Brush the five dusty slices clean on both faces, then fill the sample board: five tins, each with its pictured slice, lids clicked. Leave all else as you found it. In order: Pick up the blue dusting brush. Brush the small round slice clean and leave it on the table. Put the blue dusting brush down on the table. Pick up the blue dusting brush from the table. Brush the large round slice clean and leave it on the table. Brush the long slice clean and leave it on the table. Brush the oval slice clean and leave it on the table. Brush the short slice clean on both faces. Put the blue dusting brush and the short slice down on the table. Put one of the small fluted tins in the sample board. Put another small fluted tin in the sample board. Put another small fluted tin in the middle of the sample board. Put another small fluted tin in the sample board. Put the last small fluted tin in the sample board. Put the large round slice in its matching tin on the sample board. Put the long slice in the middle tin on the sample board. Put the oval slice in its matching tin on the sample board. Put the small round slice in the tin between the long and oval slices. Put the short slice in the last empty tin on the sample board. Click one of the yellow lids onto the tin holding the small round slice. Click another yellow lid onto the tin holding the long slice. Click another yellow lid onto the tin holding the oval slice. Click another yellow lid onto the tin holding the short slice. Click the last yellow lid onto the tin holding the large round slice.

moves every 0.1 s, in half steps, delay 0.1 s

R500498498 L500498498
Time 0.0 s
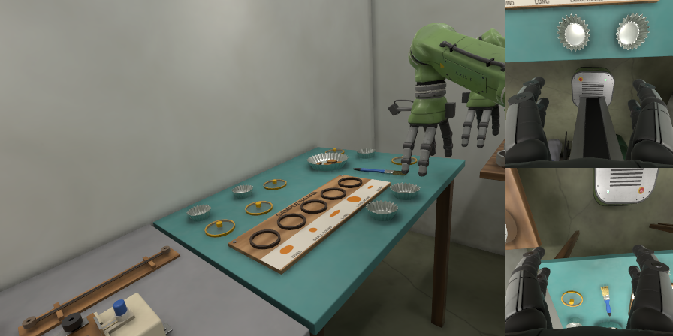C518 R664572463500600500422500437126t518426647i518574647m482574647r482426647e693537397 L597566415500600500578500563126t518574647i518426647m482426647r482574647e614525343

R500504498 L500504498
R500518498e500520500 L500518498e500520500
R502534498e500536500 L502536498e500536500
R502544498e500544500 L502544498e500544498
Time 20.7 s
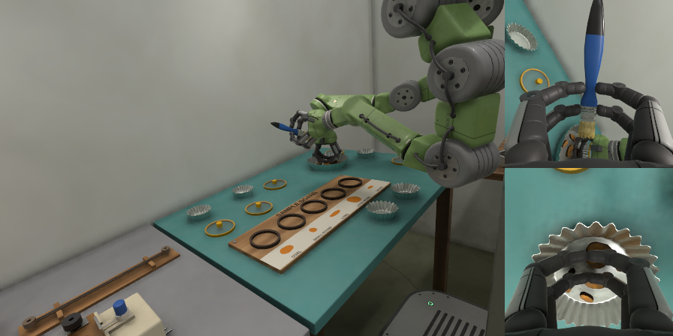C518 R570604552505600508585500448000t518492630i518505630m482505630r482492630e629538502 L530555502433528569515414549011t518515630i518488630m482481630r482518630e599558389

hold
R502498496
R500498482
R498498468502500500500r500502499
R498498462
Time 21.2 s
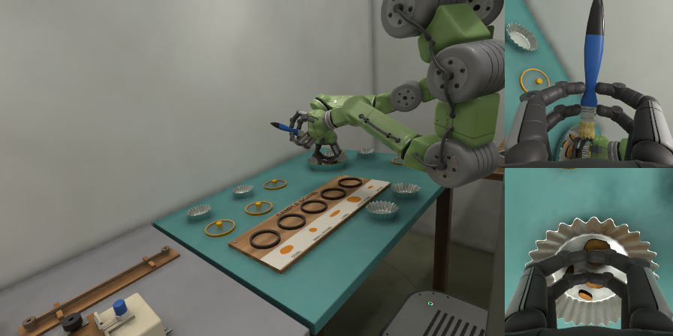C518 R570604550505600508585500448000t518492630i518505630m482505630r482492630e629538501 L530555502433528569515414549011t518515630i518488630m482481630r482518630e599558389

R498498462m500499499
R498498476
R500500490
Rm500498499
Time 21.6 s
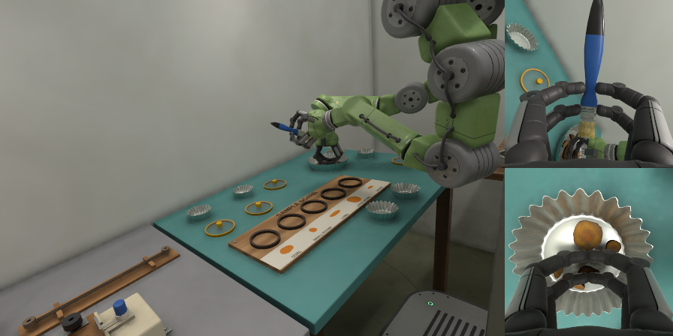C518 R569603544505599509585500448000t518492630i518505630m482505630r482492630e631540497 L530555501433528569515414549011t518515630i518488630m482481630r482518630e599558389

L502498500
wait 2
R502498500
R504498500t500501499
hold
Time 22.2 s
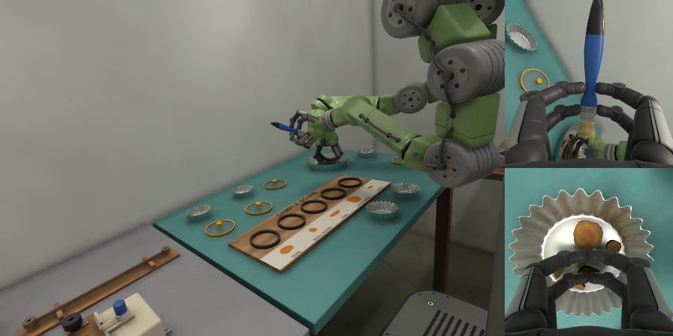C518 R569603544505599509585500448000t518492630i518505630m482505630r482492630e631540497 L530555502433528569515414549011t518515630i518488630m482481630r482518630e599558389

R502500500
hold
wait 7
R502470498
R504444500500504500500
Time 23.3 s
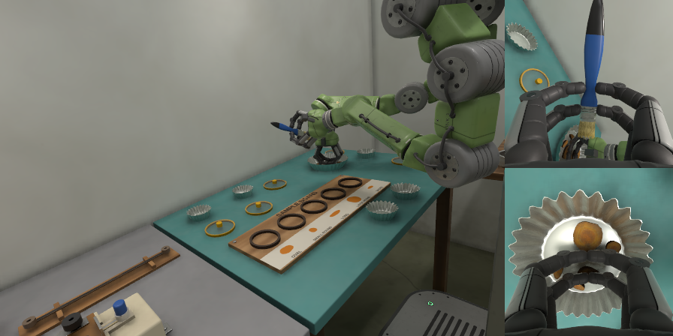C518 R569603544505600508585500448000t518491630i518505630m482505630r482492630e631540497 L530555502433528569515414549011t518515630i518488630m482481630r482518630e599558389

R508450502498526506500m500497499
R516478502494552510500
R518494502492566512500e518506502
R520498502492568512500
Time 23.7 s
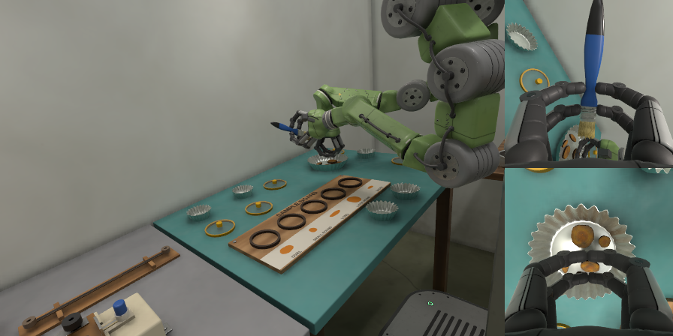C518 R571595544502600505570503429000t518491630i518505630m482505630r482492630e633538497 L530555502434528569515414549011t518515630i518488630m482481630r482518630e599558389

R520498502492568512500
R520500502492568512500m500498499
R520498502494568512500
R520502502494564512500
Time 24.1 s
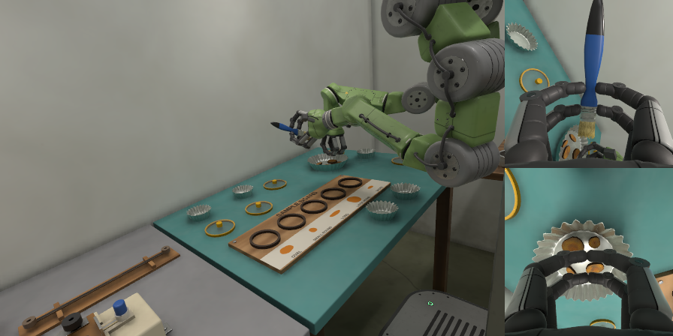C518 R575595545494600501528502404000t518491630i518505630m482505630r482492630e638541497 L530555502433528569515414549011t518515630i518488630m482481630r482518630e599558389

R514524500496548508500
R508544500498526504500
R504542500498510502500 Li500511493m500507498
R502526500
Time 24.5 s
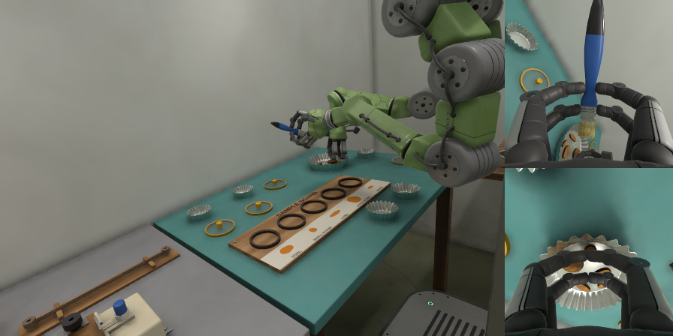C518 R577601545489599500498500400000t518491630i518505630m482505630r482492630e642546495 L530555502433528569515414549011t518515630i518488630m482481630r482518630e599558389

R502512498
R498502498
R480500494
R460500492
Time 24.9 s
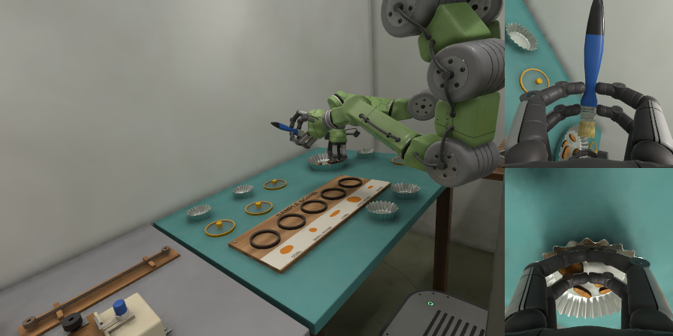C518 R576603545489599500498500400000t518491630i518504630m482505630r482492630e642547495 L530555502433528569515414549011t518515630i518488630m482481630r482518630e599558389

R448498489t500503499i500496498m500496498r500504498
R450498491i500495498m500495498r500505498
R470498494t500504499
Rr500505498
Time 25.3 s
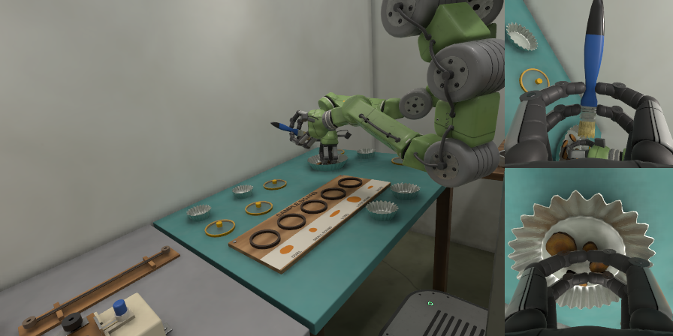C518 R566603544489599500498500400000t518492630i518504630m482505630r482492630e636545498 L530555502433528569515414549011t518515630i518488630m482481630r482518630e599558389

R502498498
Rm500495497
Ri500494497m500494497r500506497
R500476500t500501499i500498498m500498498r500503498
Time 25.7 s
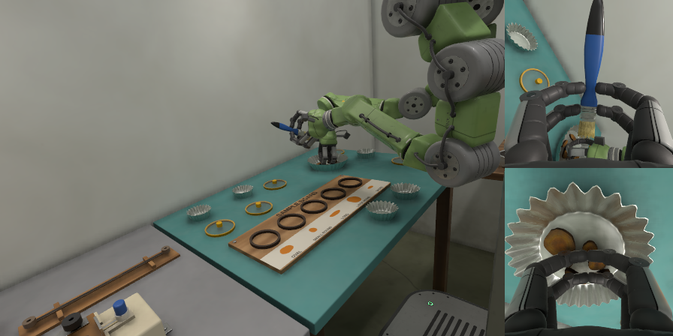C518 R566603543489599500498500400000t518492630i518504630m482505630r482493630e635545498 L530555502433528569515414549011t518515630i518488630m482481630r482518630e599558389

R500444500t500493500i500508500m500507500r500494500
R502436502504486498500t500486501i500516501m500516501r500486501
R506454502506466492500t500486501i500517501m500517501r500485501
R506478504510448488500t500491500
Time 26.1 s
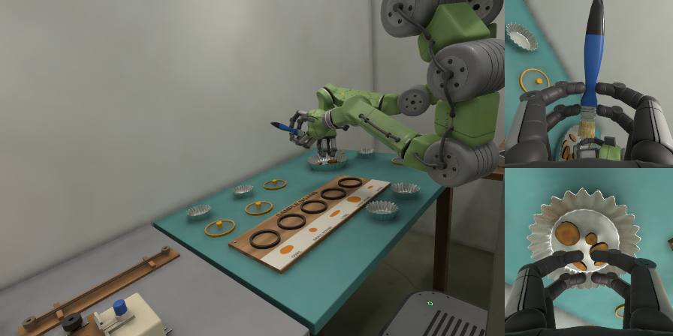C518 R566594544490600501505502400015t518483631i518514631m482514631r482485630e635542498 L530555502433528569515414549011t518515630i518488630m482481630r482518630e599558389

R504494506512436486500
R506502506512430486500i500503500
R508502506512430486500
R508502504512430484500e496484492 Le500502500
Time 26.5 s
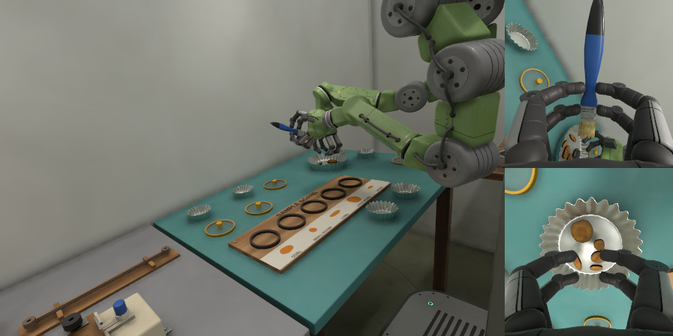C518 R567593545498600506550507413030t518477630i518523631m482523631r482477631e632539498 L530555502433528569515414549011t518515630i518488630m482481630r482518630e599558389

R508504504514430484500e500488490
R508504506514430486500e504492488 Le500500500
R508504506512430486500
R508504504512432486500
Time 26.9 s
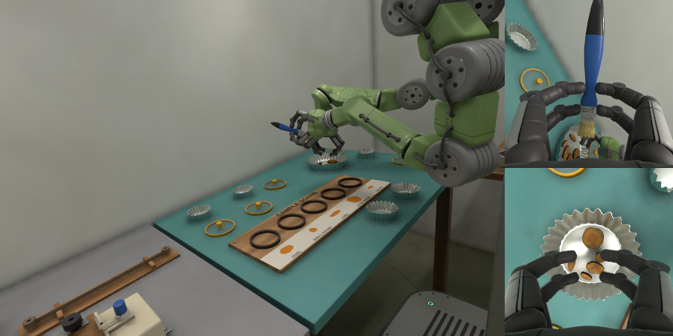C518 R569594547503599516586506449030t518477630i518523631m482523631r482477631e632537496 L530555502433528569515414549011t518515630i518488630m482481630r482518630e599558389

R508502504512436488500
R506500502510452490500
R504500502506474494500
hold
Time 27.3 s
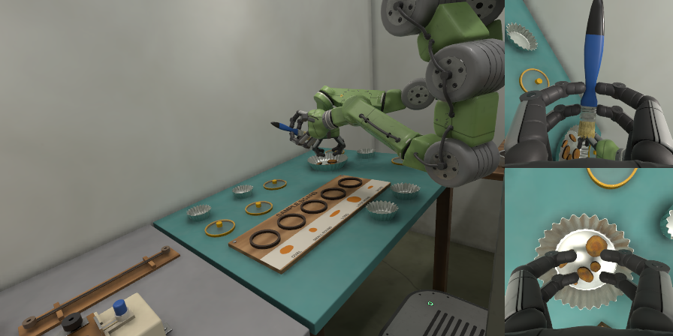C518 R570594548503597525599500487030t518477630i518523631m482523631r482477631e635537494 L530555502433528569515414549011t518515630i518488630m482481630r482518630e599558389

R502500500500498500500
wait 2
Rt500502501i500498500m500498500r500501500
Rt500506501i500495500m500494500r500505500
Rt500506500i500495500 Lt500496498m500508497r500492497
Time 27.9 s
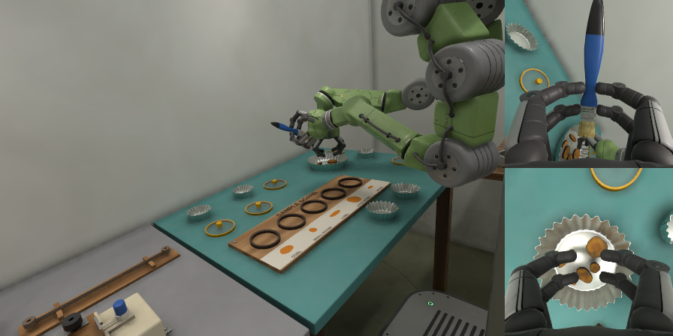C518 R570594548503597525599500489030t518477631i518523631m482523631r482477631e635537494 L530555502433528569515414549011t518515630i518488630m482481630r482518630e599558389

Ri500495500m500494500r500505500
Rt500502500i500495500m500494500r500505500
Rt500502500i500495500m500494500r500505500
Rt500503500i500495500m500494500r500505500
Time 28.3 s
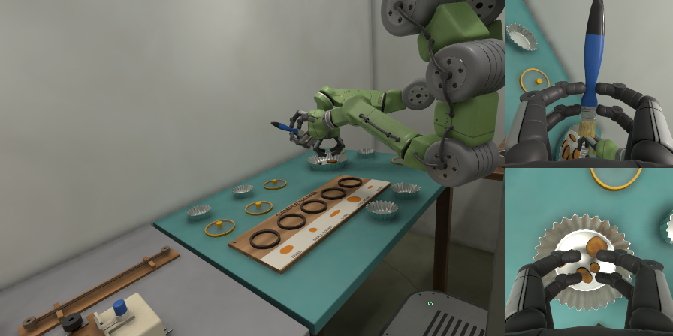C518 R570594548503597525599500489018t518483631i518517631m482516631r482483631e635537494 L530555502433528569515414549011t518515630i518488630m482482630r482518630e599558389

Rt500504500i500495500m500494500r500505500
Rt500504500i500495500m500494500r500505500
Rt500504500i500494500m500494500r500505500
Rt500504500i500494500r500505500
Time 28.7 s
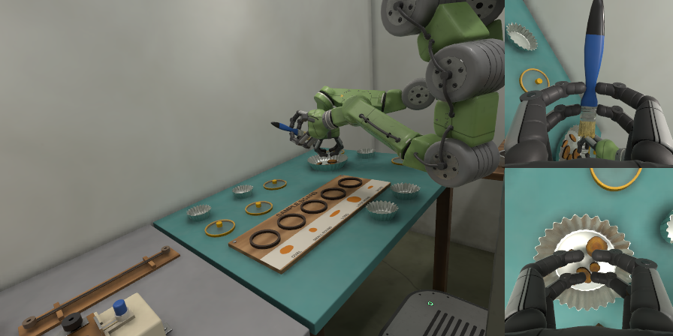C518 R570594548503597525599500489008t518487631i518511631m482509631r482489631e635537494 L530555502433528569515414549011t518515630i518488630m482482630r482518630e599558389

Rt500504500i500494500r500505500
Rt500505499m500498499r500505499
R492498502490506502500t500505499r500504499
R478498504478514504500t500501499i500497498m500496498r500504498
